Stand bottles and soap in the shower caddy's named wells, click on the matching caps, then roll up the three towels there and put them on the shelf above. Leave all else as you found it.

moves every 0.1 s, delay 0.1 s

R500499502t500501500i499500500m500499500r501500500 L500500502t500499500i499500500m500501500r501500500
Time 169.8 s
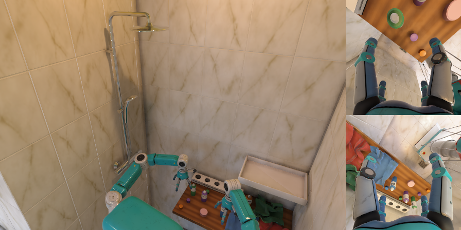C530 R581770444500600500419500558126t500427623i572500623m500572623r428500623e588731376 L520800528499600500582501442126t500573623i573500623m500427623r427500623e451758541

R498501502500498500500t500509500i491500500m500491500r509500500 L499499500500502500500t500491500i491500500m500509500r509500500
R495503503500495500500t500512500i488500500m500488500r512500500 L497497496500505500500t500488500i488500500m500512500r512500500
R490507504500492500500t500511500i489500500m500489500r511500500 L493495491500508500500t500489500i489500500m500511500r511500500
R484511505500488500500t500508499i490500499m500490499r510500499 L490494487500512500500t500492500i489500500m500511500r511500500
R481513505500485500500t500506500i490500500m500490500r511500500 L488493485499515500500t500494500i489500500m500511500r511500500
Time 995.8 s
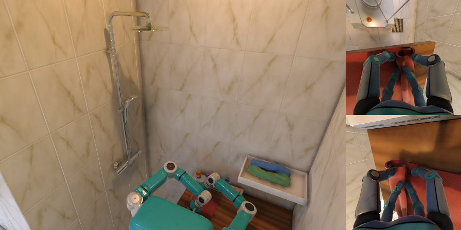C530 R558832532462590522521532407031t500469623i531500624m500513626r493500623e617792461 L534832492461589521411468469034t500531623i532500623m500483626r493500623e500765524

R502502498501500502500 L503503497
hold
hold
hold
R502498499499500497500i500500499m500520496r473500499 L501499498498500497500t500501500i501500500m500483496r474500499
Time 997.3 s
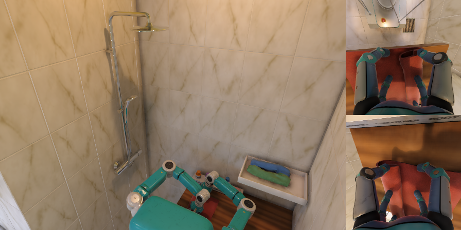C530 R562831530476596513525519405077t500455623i545500623m500545623r455500623e615787464 L538831489476596513406481471077t500545623i545500623m500455623r455500623e497763527

hold
Rt500504500i496500500m500496500r504500500 Lt500496500i496500500m500504500r504500500
R500495499500500499500t500512500i488500500m500488500r512500500 L500496499t500488500i488500500m500512500r512500500
R500491499499500497500t500512500i488500500m500488500r512500500 L500493499499500498500t500488500i488500500m500512500r512500500
R500486499498500496500t500502500i498500500m500498500r502500500 L500488499498500496500t500498500i498500500m500502500r502500500
R498483499497500494500t500506498i492500498m500492498r508500498 L499484500497500495500t500495499i492500499m500508499r508500499
R495483501496500492500t500504500i496500500m500496500r504500500 L497483501496500494500t500496500i497500500m500503500r504500500
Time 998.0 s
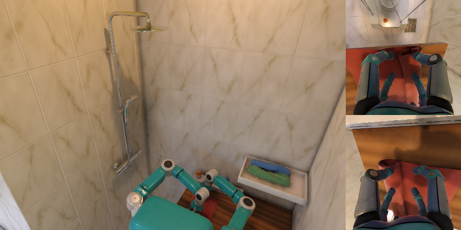C530 R562826530481598511526515405057t500465623i535500623m500536623r464500623e613782466 L538827490481598511405484471058t500536623i535500623m500464623r464500623e494761529

R491485503495500491500t500504499i496500499m500496499r504500499 L494485502496500492500t500496499i495500499m500505499r505500499
R487489505495500490500t500506498i492500498m500492498r508500498 L491488504495500491500t500491498i488500497m500512497r512500497
R484492506495500490500t500501500i498500500m500498500r502500500 L488491506495500490500t500498500i497500500m500503500r503500500
R483496506495500490500t500504499i494500499m500494499r506500499 L486494508495500490500t500494499i492500498m500508498r509500498
R483498507495500490500t500497501i503500501m500503501r497500501 L485497508494500490500t500504502i505500502m500495502r495500502
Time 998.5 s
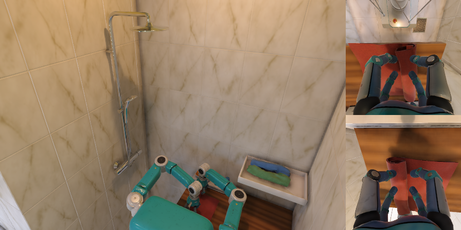C530 R556821533499600501528501404043t500471622i528500622m500528622r472500622e599774475 L534822492497600502404498472040t500527622i526500622m500473622r474500622e481761538

R483502507495500490500i503500501m500503501r497500501 L485501507494500490500t500504501
R484504507496500491500t500497501 L486504507495500490500
R488503506497500493500 L489503505496500492500
R492501504498500495500 L493501503497500495500
R496500501499500497500 L496500501
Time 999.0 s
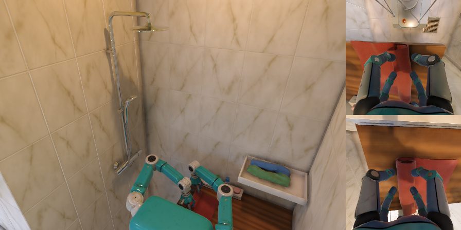C530 R549823536513599493527490404048t500469623i530500623m500531623r469500623e582772480 L528823495513599493405510472049t500531623i530500623m500469623r469500623e465765545

hold
hold
hold
R500502500 L500503500
R500507499 L501507500
R501512499 L502512500
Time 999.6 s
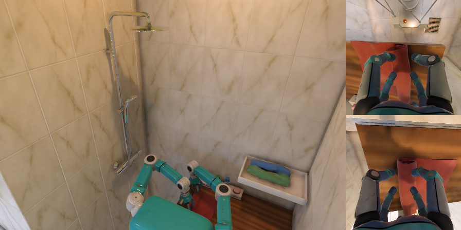C530 R549824536514599493527489404048t500469623i531500623m500531623r469500623e581773480 L528825496513599493405510472049t500531623i531500623m500469623r469500623e465767545

R502515499 L502515500500500499500
R502517499 L501517500
R501516499 L500516499
R500512499 L500513499
R500508499 L500508499
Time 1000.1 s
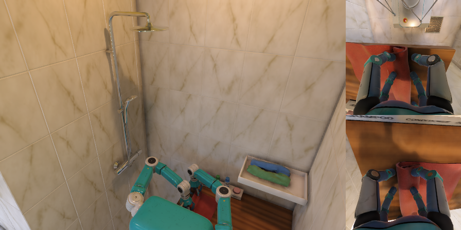C530 R550833536514599493527489404048t500469623i531500623m500531623r469500623e582778480 L528833496514599492405511472049t500531623i531500623m500469623r469500623e466772546

R500504499 L500504499
hold
Li501500500
Ri501500500
Rm500501501
Ri502500501 Lm500504501r504500500
Lr503500501
Lr503500501
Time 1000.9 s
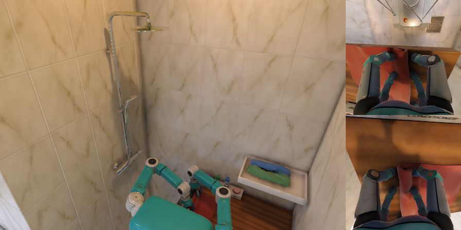C530 R550834536514599493527489404048t500469623i531500623m500531623r469500623e582778480 L529835496514599492405512472047t500531623i531500623m500471624r471500624e466773546

Lm500503501r503500501
Lm500503501r503500501
Rm500502501 Lm500503501r503500501
Lm500504501r504500501
hold
Lr504500500
L499501499r504500500
Lm500504500
Lr504500500
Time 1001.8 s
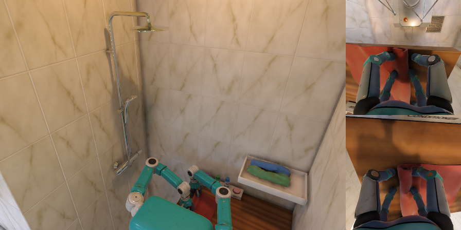C530 R550834536514599493527489404048t500469623i531500623m500531623r469500623e582778480 L529834496515599493405512472045t500531623i531500623m500472626r478500626e466773546

Ri502500501 Lm500504501r504500500
Lr505500499
Rm500498501r502500501 Lr506500499
Lm500505499
Rm500498501 Lm500506499r506500498
Rm500498501r502500501 Lr507500498
Rm500498501r502500501
Rr502500500 Lr506500498
Rm500498500r502500500 Lr506500498
Rm500498500r502500500 Lr506500498
Rr502500500 Lr506500498
Rr502500500 Lr506500498
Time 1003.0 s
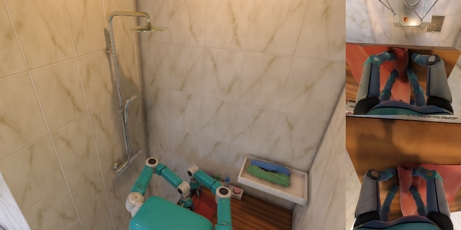C530 R550834536514599493527489404047t500469623i531500624m500529625r475500624e582778480 L529834496515599493405512472044t500531623i531500623m500473627r488500625e466773546

Rr502500500 Lr506500498
Rr502500500 Lr506500497
Rr502500500 Lr507500497
Rm500495499r504500500
Rm500498500r502500500
Rr502500500
Rm500498500r502500500
Rr503500500
hold
Rr503500500
hold
Rr503500500
hold
Rr503500500
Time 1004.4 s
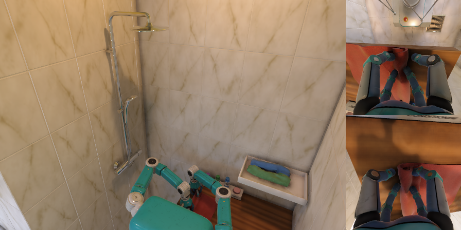C530 R550834536514599493527489404047t500469623i531500624m500529625r484500625e582778480 L529834496515599493405512472044t500531623i531500623m500473627r491500623e466773546

hold
Rr503500500
Rm500495499
Rm500498500r503500499
Rr503500499
Rr503500499
Rr503500499
Rr503500499
hold
Rr503500499
hold
Rr503500499
hold
Rr503500499
Rr503500499
Rr503500499
R500499500r503500499 L498501499
R500498500r504500499 L498499500
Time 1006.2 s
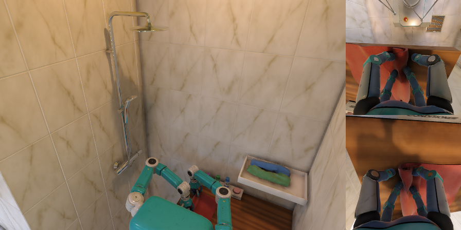C530 R550834536514599493527489404047t500469623i531500624m500529625r490500623e582778480 L529834496515599493405512472044t500531623i532500623m500473627r491500623e466773546

R500498500 L498499500
R499497500 L498498500m500506499r503500499
R499497501r504500498 L497498501m500506499
R499497501501500501500m500498500 L497498501500500502500m500506499
R498497501i501500500m500498501r503500499 L497498501m500506499
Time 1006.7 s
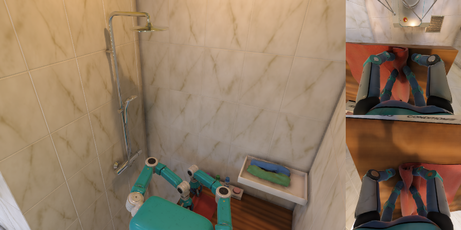C530 R549833536514599493527489404047t500469623i532500624m500529625r493500623e582778480 L528833497513599493405511472043t500531623i532500623m500475627r492500623e465772546

R498497501 L497498500m500506499
R498497501 L497498500m500507499
R498497501500500501500 L497497501
R498497501m500498500 L497497501501500501500m500507498
R498498501m500498500 Lm500508498
